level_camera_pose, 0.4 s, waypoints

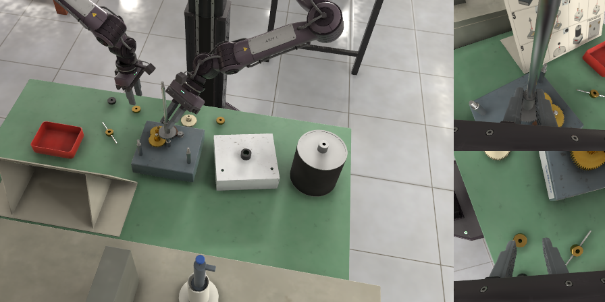R -265 1167 1093, 8 99 -9, -33 -5 -94, 38. L -139 1091 919, -55 64 -53, -69 -1 72, 17. Base. Camera 2025, 3 80 60, 100 -4 0
R434792523508599491467495406038 L465773480445564447431499572017 B500500500

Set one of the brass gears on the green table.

R440786507533588467444490418030 L465740480445564447431499572000
